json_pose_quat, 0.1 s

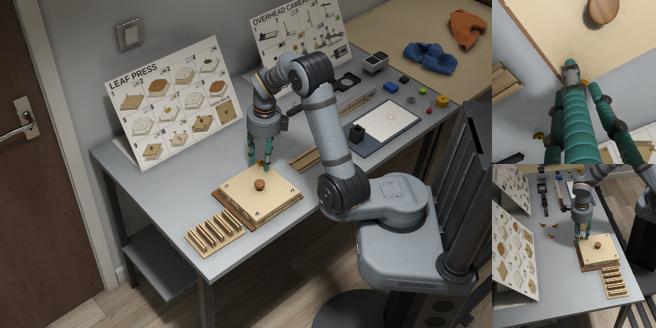R 425 -252 862, 0 -1 -100, 54 84 -1, 44. Base. Camera 376 953 2057, 6 -70 -71, -100 -9 1
{"arm": {"position": [0.425, -0.252, 0.862], "rotation": [0.002, 0.280, 0.960, -0.005], "gripper": 0.044}, "base": [0.000, 0.000, 0.000]}

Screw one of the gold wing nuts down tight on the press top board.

{"arm": {"rotation": [-0.001, 0.048, 0.999, -0.006]}}
